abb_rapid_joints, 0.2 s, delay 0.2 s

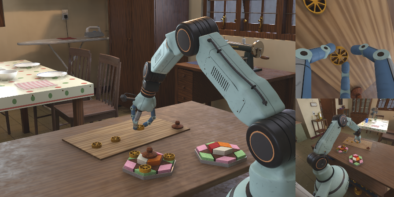R joints 115 51 78 26 35 31, -309 -649 62, -8 -39 -92, -95 -25 20, 37, tips 0 -29 147, 19 11 145, -24 16 146. Torso joints 154. Base. Camera 846 243 551, -78 -57 -25, -59 81 -1
MoveAbsJ [115.3,50.7,77.9,26.4,35.3,30.5], vmax, fine, tool0;
g_MoveTo 37.0;
Set_thumb [0.0,-29.1,146.5];
Set_index [18.9,11.0,144.7];
Set_middle [-23.7,15.8,146.1];
Set_torso [154.4];
Set_base [0.0,0.0,0.0];

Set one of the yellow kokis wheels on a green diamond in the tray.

MoveAbsJ [122.4,39.3,98.2,34.3,29.6,16.5], vmax, fine, tool0;
g_MoveTo 22.4;
Set_thumb [0.0,-25.7,145.8];
Set_index [18.6,11.0,144.7];
Set_middle [-20.0,10.9,144.9];
Set_base [0.0,0.1,0.0];
